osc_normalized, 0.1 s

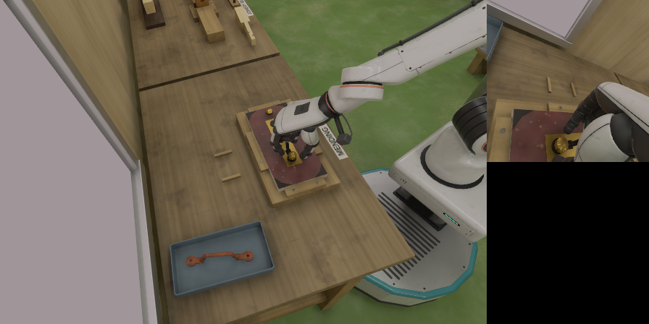R 450 -285 78, -2 0 -100, 62 -78 -1, 25, tips 21 34 176, 22 97 178, 9 62 95, -14 60 86, -31 57 77. Base. Camera 808 81 754, -27 -51 -81, -82 56 -8

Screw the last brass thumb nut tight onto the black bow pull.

[-0.005, -0.015, 0.065, 0.000, 0.001, 0.008, 0.66, 0.000, 0.000, 0.000, 0.000, 0.000, 0.000, 0.000, -0.005, 0.007, 0.000, 0.004, 0.009, 0.000, 0.000, 0.000, 0.000, 0.000, 0.000]
